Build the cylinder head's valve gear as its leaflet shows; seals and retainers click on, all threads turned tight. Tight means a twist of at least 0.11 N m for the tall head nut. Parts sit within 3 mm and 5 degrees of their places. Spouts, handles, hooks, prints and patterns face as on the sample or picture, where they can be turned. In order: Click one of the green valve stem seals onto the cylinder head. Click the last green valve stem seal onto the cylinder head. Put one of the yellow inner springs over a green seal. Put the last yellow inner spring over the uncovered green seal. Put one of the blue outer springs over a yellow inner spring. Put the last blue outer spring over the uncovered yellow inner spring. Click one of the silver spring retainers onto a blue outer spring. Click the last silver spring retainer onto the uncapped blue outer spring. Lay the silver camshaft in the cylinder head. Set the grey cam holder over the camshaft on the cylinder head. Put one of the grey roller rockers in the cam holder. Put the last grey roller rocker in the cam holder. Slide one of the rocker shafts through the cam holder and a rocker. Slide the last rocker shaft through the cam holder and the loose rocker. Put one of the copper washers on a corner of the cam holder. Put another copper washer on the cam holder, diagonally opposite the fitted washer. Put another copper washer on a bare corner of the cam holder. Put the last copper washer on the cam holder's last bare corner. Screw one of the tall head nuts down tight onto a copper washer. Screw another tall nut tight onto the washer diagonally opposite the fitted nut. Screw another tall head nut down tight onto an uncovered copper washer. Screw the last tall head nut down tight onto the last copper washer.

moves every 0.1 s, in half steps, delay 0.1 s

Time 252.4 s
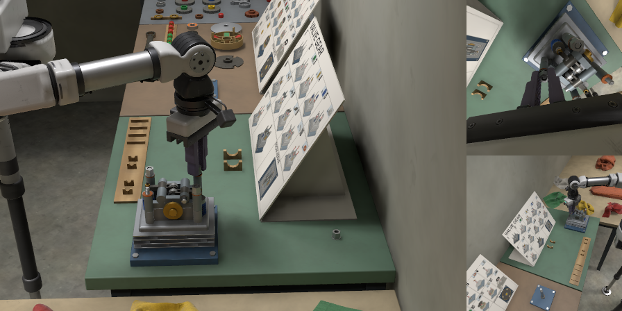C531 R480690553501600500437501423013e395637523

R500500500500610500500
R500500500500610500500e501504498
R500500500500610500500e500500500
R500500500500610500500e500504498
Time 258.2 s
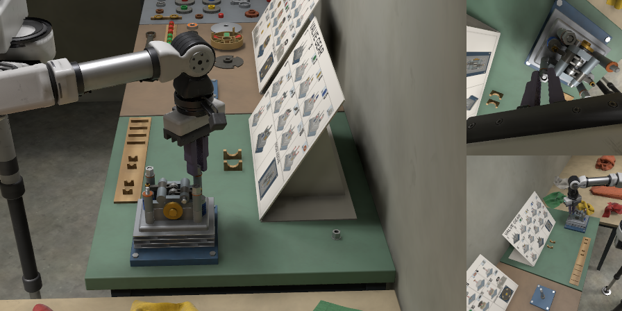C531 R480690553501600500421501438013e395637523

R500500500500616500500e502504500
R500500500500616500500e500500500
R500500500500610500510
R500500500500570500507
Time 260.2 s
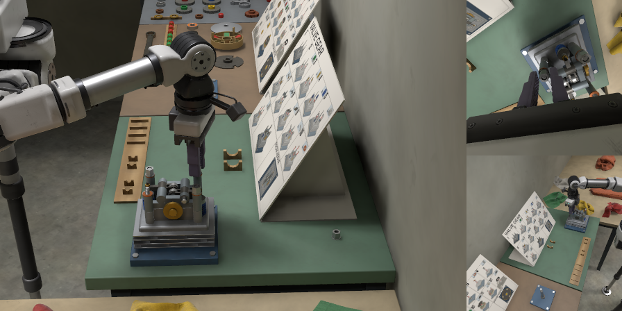C531 R480690553500600500487500401020e398648520

R500500500500388500500
R500500500500388500500e500498500
R500502500500388500500e498496500
R500500500500388500500
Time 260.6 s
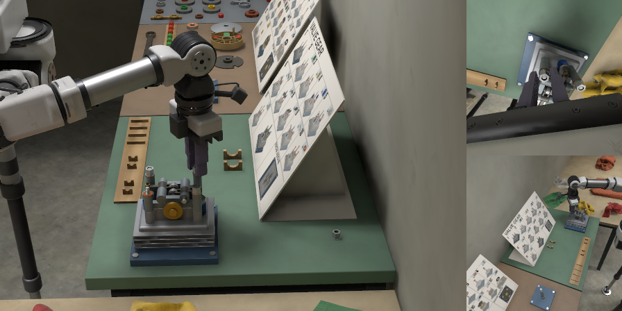C531 R480690553500600500563500422020e398648520

R500500500500388500500e498496500
R502500500500390500500e498494500
R500500500500390500500e500502500
R500500500500388500500e498498500
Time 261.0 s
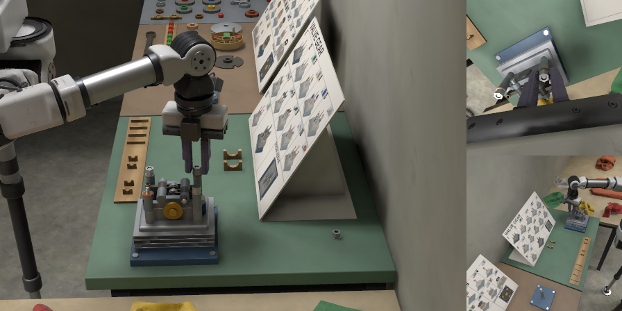C531 R480690553501600500598499481020e397647520

R500500500500388500500
R500498500500388500500e498496500
R500500500500388502500e500494502
R500500500500388502500
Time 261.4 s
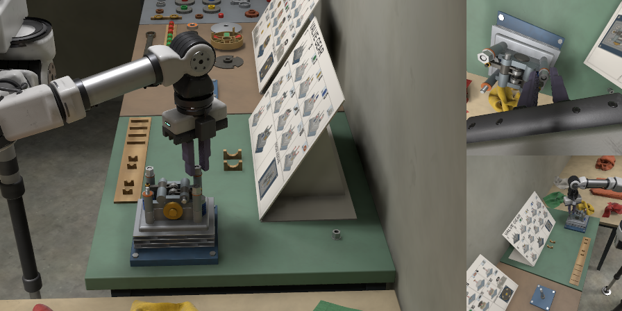C531 R480690553501600500582499557020e397648520

R500500500500388500500e500506498
R500500500500388500500e498496500
R498500500500396500500
R500500500500432500500
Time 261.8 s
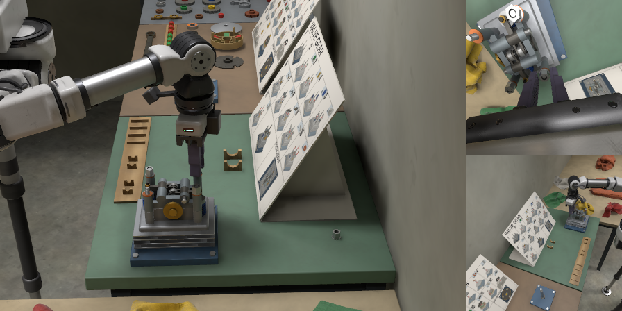C531 R480690553500600500506500600020e397648520

hold
R500500500500496500500
R500500502500500500480
hold
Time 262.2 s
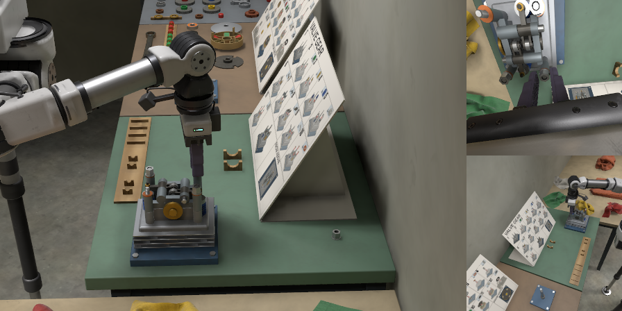C531 R480690553501600500485500599020e398650520

hold
hold
hold
hold
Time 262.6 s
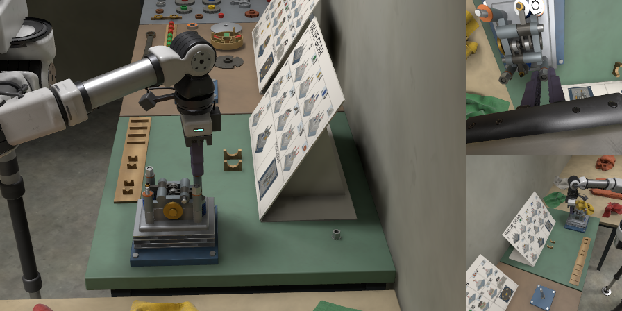C531 R480690553501600500485500599013e398650520

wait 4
R498500500
hold
hold
R498500500500544500500
R498500500500588500500e491468506
R498500500500608500500
R498500500500610500500
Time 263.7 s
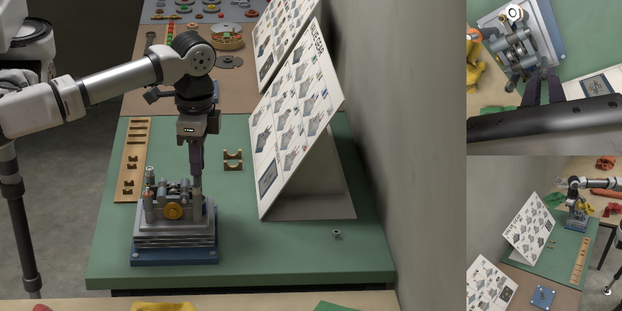C531 R480690553501600500524500597013e397647520

R498500500500612500500
R498500500500612500500e489458513
R498500500500612500500
R499500502500610500500e497490503
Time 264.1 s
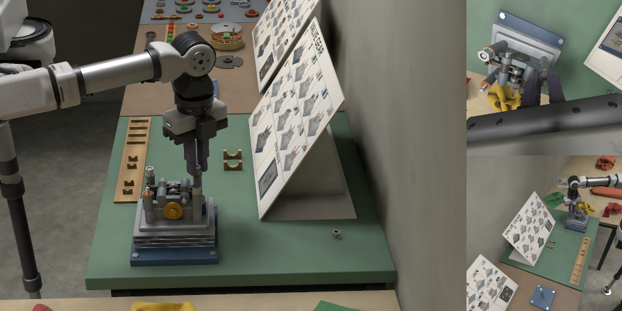C531 R480690553501600500586500551013e396639522

R499500502500610500500
R499500502500610500500e499508496
R499500502500612500500
R499500502500612500500e500504498
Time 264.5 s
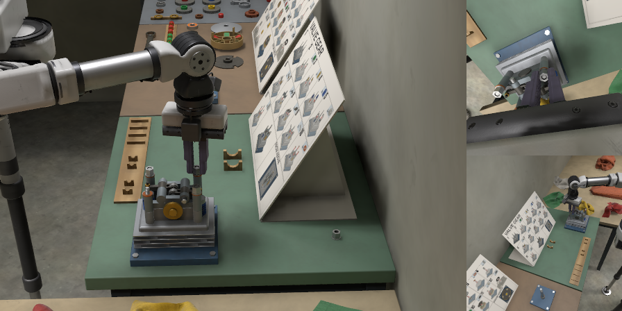C531 R480690553500600500599499485013e395637523

R499500502500610500500e500504498
R499500502500610500500e498498500
R500500502500610500500e500502500
R500500502500610500500
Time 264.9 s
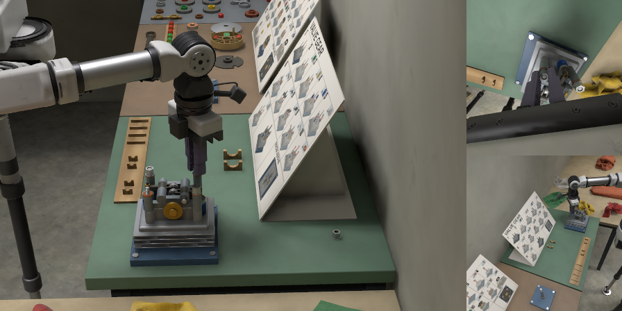C531 R480690553500600500550500413013e395637523

R500500502500610500500e500504498
R500500500500610500500e498500499
R500500500500610500500e500504498
R500500500500610500500e500500500
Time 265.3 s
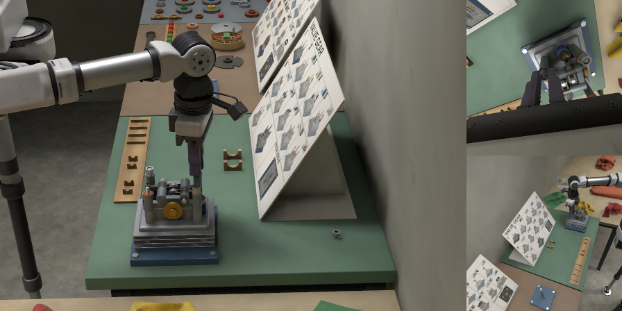C531 R480690554500600500474500403013e395637523

R500498500500610500500e501508498
R500498500500610500500e500504498
R500498500498610500500e498496500
R500498500498610500500e500500500
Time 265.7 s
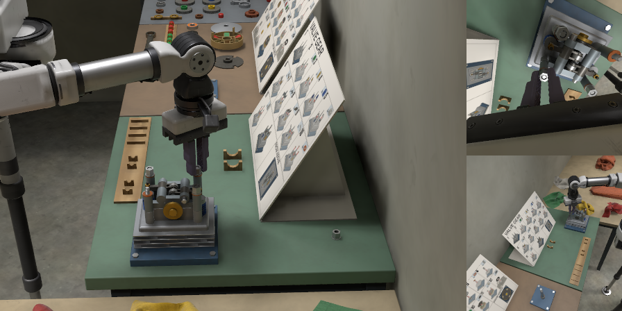C531 R480691554500600501413501451013e395637523

R500498500500610500500
R500498500500606500500e500504498
R498498499500590500500e501508498
R498498499500570500500
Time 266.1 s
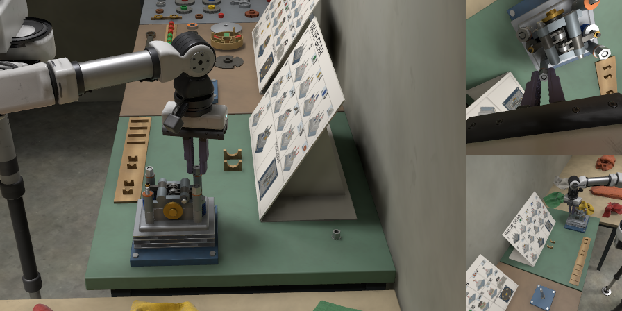C531 R480691554501600500403501525013e395637523

R498498499500560500500
R498498499500556500500
R498498499500536500500
hold
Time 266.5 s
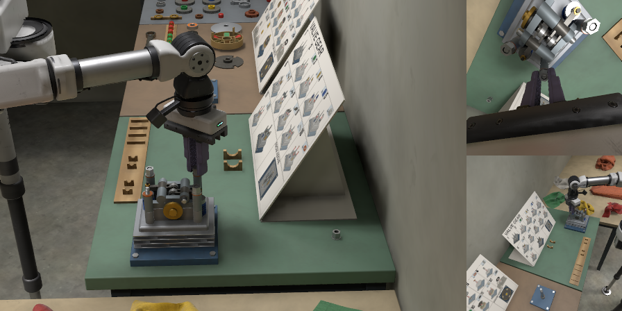C531 R480691554501600500421501561013e394635524

hold
R498498499500502502510
R498498499500502502507
hold
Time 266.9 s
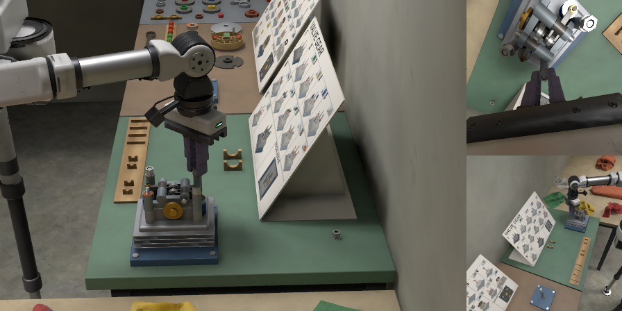C531 R480691554501600500422500563013e394634524

hold
R500496500
R500478502500496500500
R506458500500484500508
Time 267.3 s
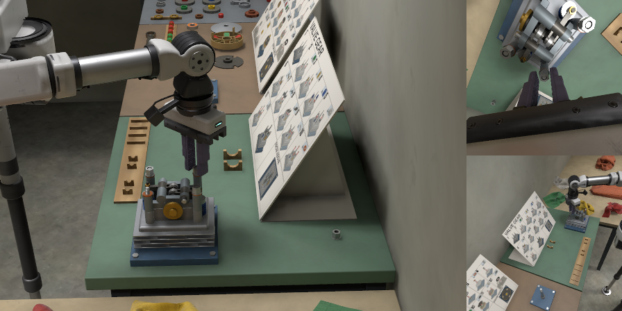C531 R480690553500600500423500564020e394634524

R526454496498452500500
R548462492498420500500
R564476492500402500500e569532495
R570488491500398500500e576538497
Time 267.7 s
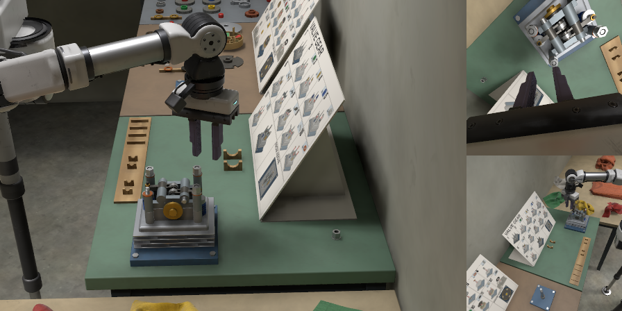C531 R487681553500600500404500528028e400633525

R572494492500398500500
R572498492500398500500
R572502490500398500500
R572504490500396498500
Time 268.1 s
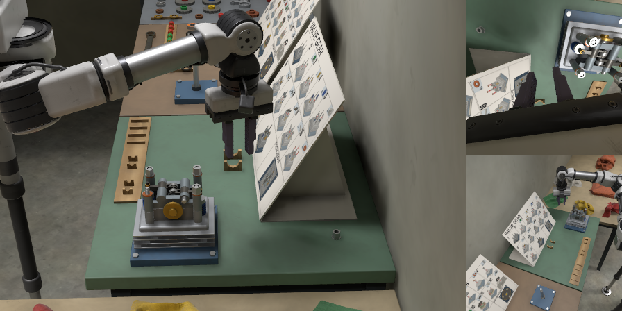C531 R500680551500600501407500465028e415640525

R572506490500396498500
R572508490498398499500e558496527
R572510490498398500500e557494531
R572508490500398500500
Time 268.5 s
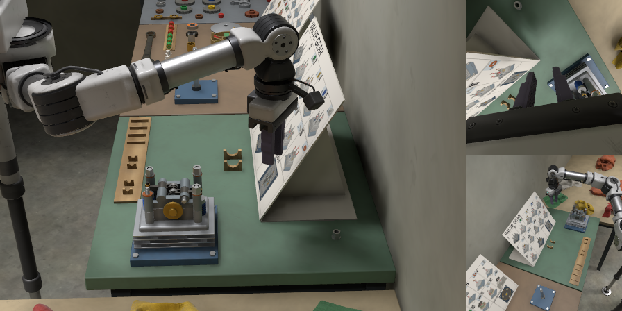C531 R517681549500600500463500407028e429644530

R572512490500398500500
R571516488500398498500
R569518489500398498500
R570520491500398498500
